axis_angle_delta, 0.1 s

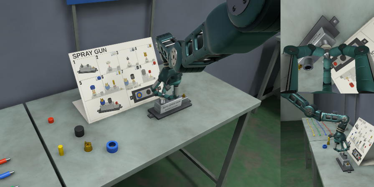R 459 -350 939, 23 -1 -97, 97 -4 23, 13, tips 0 -15 136, 13 7 136, -13 7 136. Base. Camera 0 394 1498, 52 -66 -54, -77 -64 4

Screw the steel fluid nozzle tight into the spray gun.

position: 0.1 -0.1 0.0; rotation: 0.01 -0.02 -1.00 26.5; gripper: 0.0; thumb: 0.0 0.9 -0.6; index: -1.1 -0.7 -0.8; middle: 1.1 -0.6 -0.8
base: 0.0 0.0 0.0
